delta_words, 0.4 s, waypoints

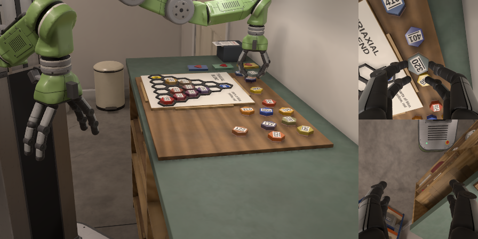R -240 407 819, 0 100 0, 59 0 81, 126, tips 18 -74 147, 18 74 147, -18 74 147, -18 -74 147. L 283 485 1547, 0 100 0, 98 0 -22, 38, tips 18 27 147, 18 -28 147, -18 -23 145, -18 23 145. Base. Camera 554, 1 40 92, 100 -2 0

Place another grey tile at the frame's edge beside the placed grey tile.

R right 0 tipaway 0 L left 37 up 3 away 3 ccw 41 close 14t500496499i500506499m500501500r500499500 B500500500
